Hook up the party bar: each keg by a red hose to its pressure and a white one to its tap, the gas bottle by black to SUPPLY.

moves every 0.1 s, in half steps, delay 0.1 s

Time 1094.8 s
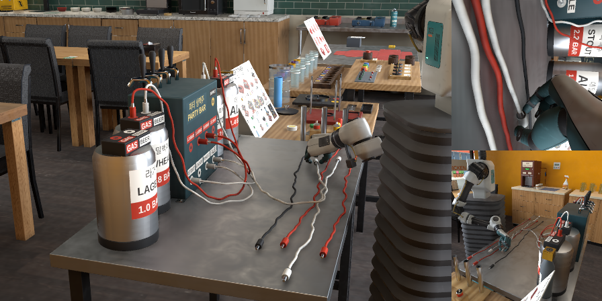C517 R574656713502569572400497506011t514528624i515566625m507543574r490540566l479539559e674604682

Rt501504500i500496500
Rt501504500i500496500
Rt501504500i500496500
Rt501504500i500495500
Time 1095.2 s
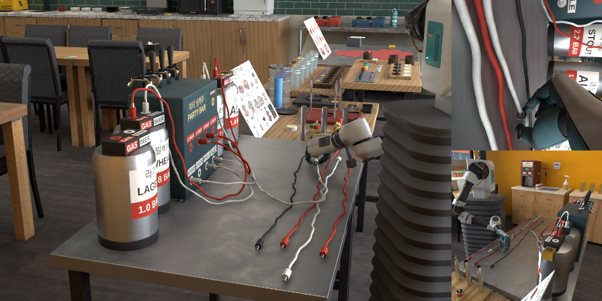C517 R574656713502569572400497506005t514532624i515561626m507543574r490540566l479539559e674604682

Ri501496499
Rt502509497i502491497m500500498r500500498l500500499
Rt503515495i503485494m500500497r500500497l500500497
Rt503516494i503484494m500500497
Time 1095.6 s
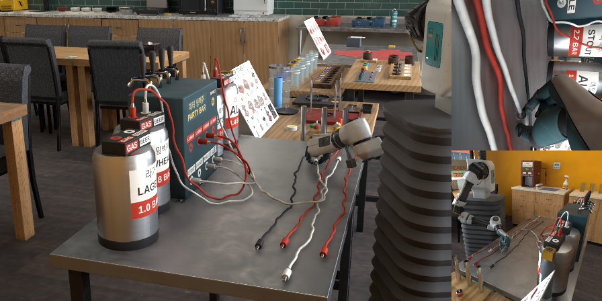C517 R574656713502569572400497506003t514533624i516560626m507543573r490540565l479539559e674604682

R499498498500500500500t502516495i503483494m500500497r500500497l501500497
R499492498m500500497r500500497
R499482498m500500497l501501498
R499470498t502514496i501486495m500500497r500500497l500500498
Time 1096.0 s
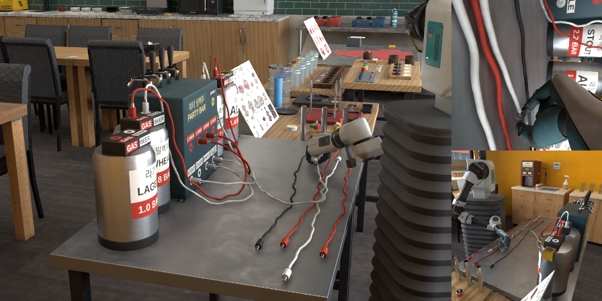C517 R574655713502570572400497506002t514534624i517559625m507543569r490540561l479540555e675604683

R499466498t501509497i500491497m500500497l500500498
R498476497t502507498i500493498m500500497r500501497l500500498
hold
Rm500501498l500501499
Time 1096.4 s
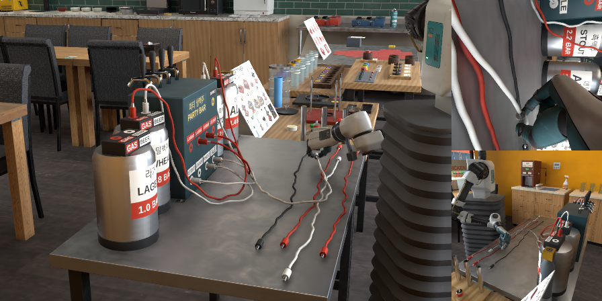C517 R574650713502570572400497506003t514533624i516559626m507544565r490540558l479540553e675603684

Rt501508498r499501499
R497494499
R495478503502502503500t501509497i501491497r500501499l500501499
R490456509507506507500m500500499r500501499
